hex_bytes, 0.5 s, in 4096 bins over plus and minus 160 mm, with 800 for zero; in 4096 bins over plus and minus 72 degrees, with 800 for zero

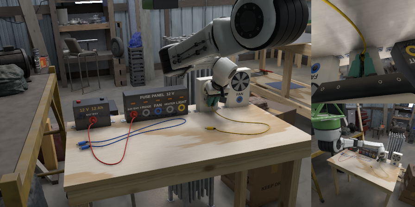R 237 446 1249, -15 83 54, -97 -1 -24, 13. Base. Camera 1318, -2 33 94, 100 5 0

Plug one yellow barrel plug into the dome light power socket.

82E8087EF80780E804FEB8047FF800
